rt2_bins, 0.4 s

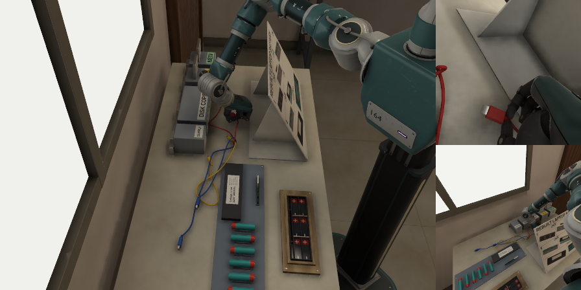R 156 -489 21, 0 0 -100, -99 12 0, 0, tips 18 35 106, 20 52 108, 6 44 66, -9 41 59, -21 41 53. Base. Camera 825 388 1012, -39 -58 -71, -83 55 1

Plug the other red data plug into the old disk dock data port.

0 127 125 132 128 128 132 255 128 128 128 128 128 128 128 128 128 127 129 128 128 128 128 128 128 128
